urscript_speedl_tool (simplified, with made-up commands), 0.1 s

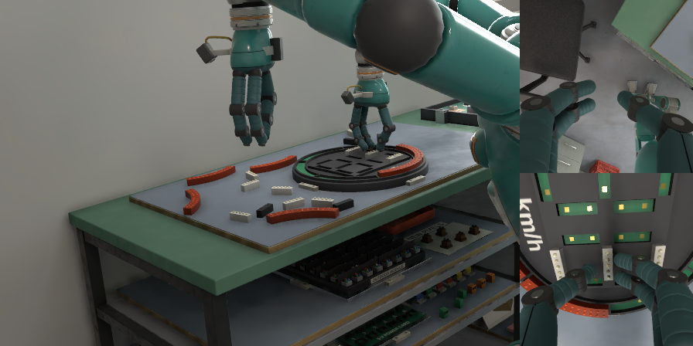R 219 395 1549, -1 100 -1, -64 1 77, 18, tips 0 -19 145, 12 17 147, -12 17 147. L -22 224 1002, -2 100 -5, 34 5 94, 24, tips 0 21 145, 12 -20 146, -12 -20 146. Base. Camera 463, -2 27 96, 100 9 0

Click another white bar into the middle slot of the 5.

right: speedl(in_tool([0.002, -0.034, -0.002, 0.25, -0.03, -0.02]), a=5)
right: rq_move(219)
right: set_thumb([0.000, 0.000, 0.000])
right: set_index([0.000, 0.000, 0.000])
right: set_middle([0.000, 0.000, 0.000])
left: speedl(in_tool([0.000, 0.000, 0.000, 0.00, 0.00, 0.00]), a=5)
left: rq_move(208)
left: set_thumb([0.000, 0.000, 0.000])
left: set_index([0.000, 0.000, 0.000])
left: set_middle([0.000, 0.000, 0.000])
set_base([0.000, 0.000, 0.00])
